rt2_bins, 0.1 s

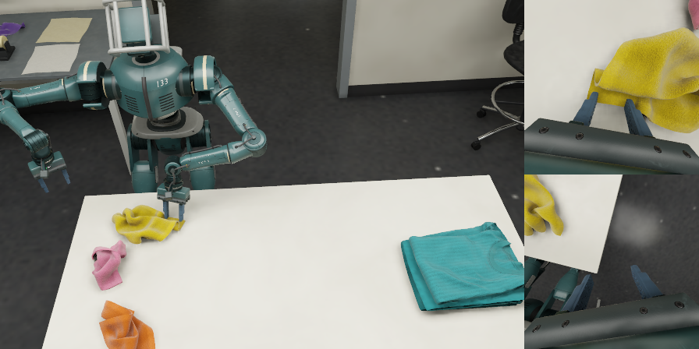R 379 -331 973, -1 0 -100, 49 -87 -1, 68. L 424 69 819, 32 -11 -94, -30 -95 1, 47. Base. Camera 1669 423 2281, -70 -1 -71, 3 100 -4

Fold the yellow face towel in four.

0 128 128 128 128 128 128 98 128 128 126 128 128 128 152 128 128 128
